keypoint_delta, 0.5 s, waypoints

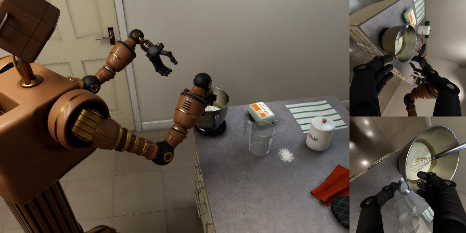R 101 967 1222, 9 91 40, 30 -40 86, 42, tips 0 -31 145, 23 29 147, 0 29 147, -23 28 147. L -62 859 1434, 73 56 -40, 49 -83 -27, 64, tips 0 42 145, 23 -40 146, 0 -40 146, -23 -40 147. Camera 1193, -3 64 77, 100 5 0

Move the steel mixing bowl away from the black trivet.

R494497511504501490496504494t500500500i500500500m500500500r500500500 L501500500501496498497504501t500500500i500500500m500500500r500500500
